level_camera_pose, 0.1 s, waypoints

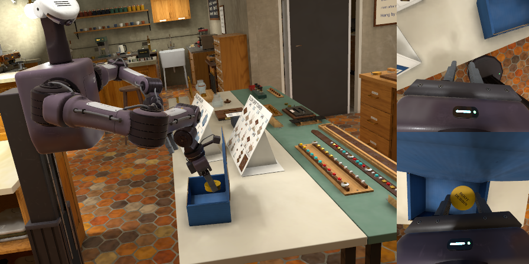R -16 569 1175, 33 94 6, 18 0 -98, 56. L -166 525 1463, 29 95 -12, -37 0 -93, 30. Base. Camera 687, -3 30 95, 99 11 0
R496642544533594506518500402056 L459631616529595488463500407030 B500500500

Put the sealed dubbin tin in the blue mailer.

R497642554534594506518500402052 L459632616529595490464501407030
